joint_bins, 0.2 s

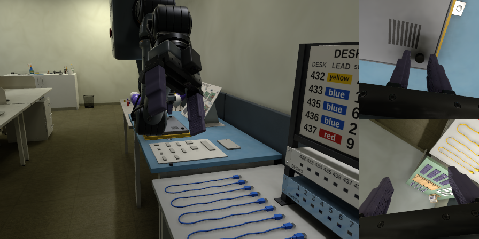R joints -6 6 93 134 4 -98 -43, -11 -705 388, -10 -67 -74, 76 43 -49, 94. L joints 9 14 62 77 -23 -93 -39, 299 656 79, 0 0 -100, 0 100 0, 30. Torso joints 624. Base. Camera -121 -1100 490, 26 93 -25, 96 -27 1

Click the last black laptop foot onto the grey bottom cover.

128 127 127 129 128 128 130 255 129 129 127 127 128 128 128 81 128 99 114 128
